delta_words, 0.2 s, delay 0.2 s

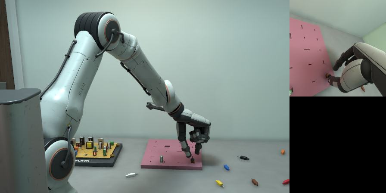R 182 528 1289, 11 99 -11, 81 -3 58, 6, tips 30 45 177, 30 89 178, 8 57 91, -14 53 84, -30 54 77. Base. Camera 593, -1 23 97, 100 3 0

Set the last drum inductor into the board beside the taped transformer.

R left 1 down 7 near 1 tipaway 5 cw 5 tipleft 3 open 1t500500500i500500500m500500500r500500500l501500500 B500500500
